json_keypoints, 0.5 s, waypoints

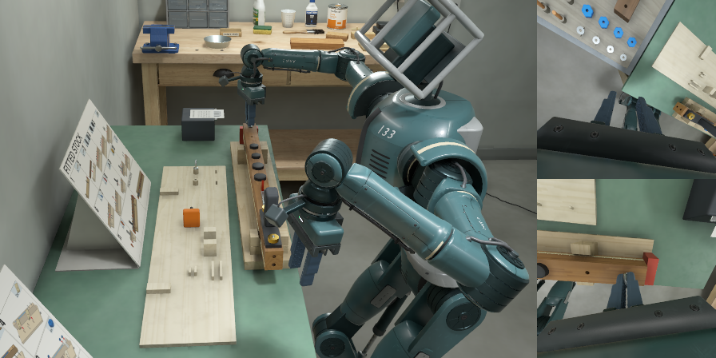R 365 -542 984, 0 0 -100, 30 -95 0, 5. L 358 419 1113, 14 -7 -99, 28 -96 10, 36. Base. Camera 523 1261 1733, -11 -88 -47, -99 11 3
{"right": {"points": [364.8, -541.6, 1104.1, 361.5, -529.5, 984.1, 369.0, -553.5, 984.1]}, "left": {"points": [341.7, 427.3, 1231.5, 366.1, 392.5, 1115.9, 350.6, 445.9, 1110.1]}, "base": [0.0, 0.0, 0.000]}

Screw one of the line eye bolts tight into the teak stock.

{"right": {"points": [364.5, -543.3, 1104.2, 350.1, -520.4, 984.2, 379.6, -565.9, 984.2]}, "left": {"points": [342.0, 427.0, 1232.4, 366.4, 392.3, 1116.8, 350.9, 445.7, 1111.0]}, "base": [-0.5, 0.1, 0.000]}
